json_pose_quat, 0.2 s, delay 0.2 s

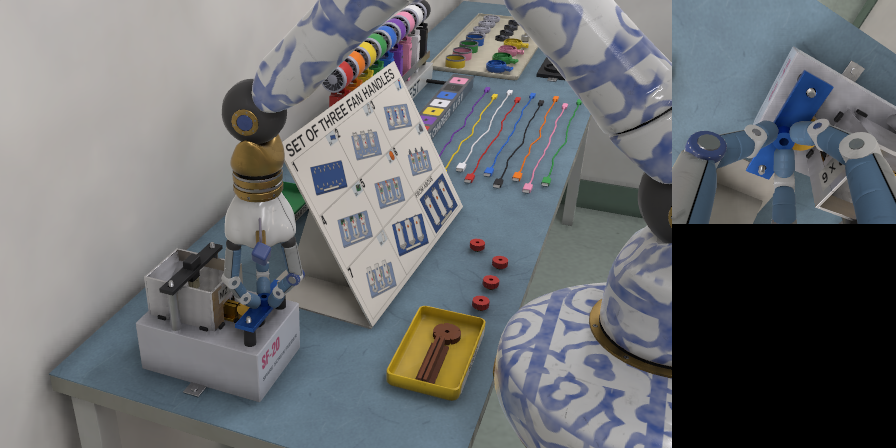R 537 33 126, 0 0 -100, 100 -3 0, 13, tips 0 -14 147, 12 7 146, -13 8 146. Base. Camera 122 797 714, 33 -81 -49, -92 -38 0
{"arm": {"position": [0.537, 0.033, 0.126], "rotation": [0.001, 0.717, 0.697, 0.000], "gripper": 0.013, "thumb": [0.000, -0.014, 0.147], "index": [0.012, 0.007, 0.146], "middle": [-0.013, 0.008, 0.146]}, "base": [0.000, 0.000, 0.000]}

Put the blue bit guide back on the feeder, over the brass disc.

{"arm": {"rotation": [0.001, 0.720, 0.694, 0.000], "gripper": 0.015, "thumb": [0.000, -0.016, 0.147], "index": [0.013, 0.008, 0.146], "middle": [-0.015, 0.008, 0.146]}}
